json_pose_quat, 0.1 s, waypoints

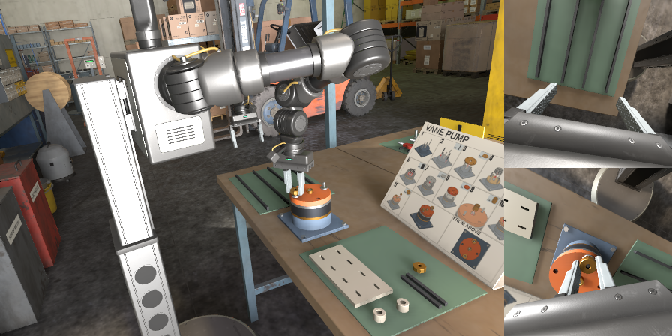R 346 -211 126, 0 0 -100, -51 86 0, 28. L 428 264 148, -2 -25 -97, -100 9 0, 110. Base. Camera -148 -1005 575, 39 85 -37, 89 -45 -11
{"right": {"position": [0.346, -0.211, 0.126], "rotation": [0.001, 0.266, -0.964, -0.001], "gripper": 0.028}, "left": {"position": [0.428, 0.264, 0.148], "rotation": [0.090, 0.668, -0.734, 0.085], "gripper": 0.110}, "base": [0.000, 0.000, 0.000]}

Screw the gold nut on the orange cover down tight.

{"right": {"rotation": [0.001, 0.267, -0.964, -0.001], "gripper": 0.040}, "left": {"rotation": [0.091, 0.666, -0.736, 0.083]}}
